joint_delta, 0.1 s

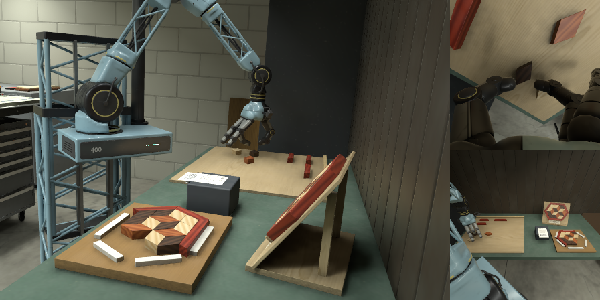R joints -85 27 -19 112 12 43 163, 271 557 56, 0 0 -100, -25 -97 0, 33, tips 0 -29 158, 30 124 157, 0 27 160, -30 125 157. Torso joints 455. Base. Camera 1388 -508 361, -76 62 -21, 62 78 6

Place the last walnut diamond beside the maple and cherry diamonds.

R502506502501503494498501t500499500i500499500m500500500r500500500 B500500500
